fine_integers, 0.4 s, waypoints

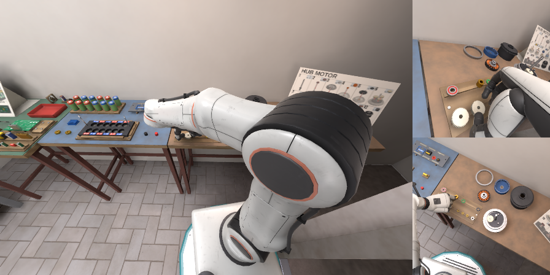R 524 165 873, 14 8 -99, 51 -86 1, 23, tips 24 35 154, 24 98 157, 9 62 105, -14 57 93, -30 55 85. Base. Head -9 49. Camera 18 146 1415, 65 -10 -75, -15 -99 0
52411,16500,87330,-29827,-8260,-2450,2297,2357,3544,15436,2364,9760,15663,900,6182,10500,-1378,5730,9339,-3024,5501,8479,0,0,0,-1512,8514

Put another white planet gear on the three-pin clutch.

52631,16197,85718,-29740,-8231,-2523,2323,2404,3523,15438,2362,9756,15657,902,6183,10493,-1381,5730,9336,-2975,5507,8454,23,-5,1,-1507,8519
